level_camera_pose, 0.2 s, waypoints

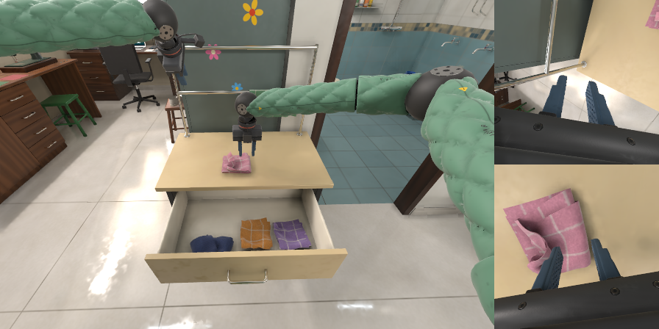R 0 496 677, -1 100 0, 100 1 5, 41. L -222 212 736, -2 81 59, 2 59 -81, 28. Base. Head 0 39. Camera 1362, 0 64 77, 100 0 0
R500624419499600500600501505041 L444553434498581559502559419028 B500500500 E500500

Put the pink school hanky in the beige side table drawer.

R500632420500600500600500504042 L444553434498582558503558418028
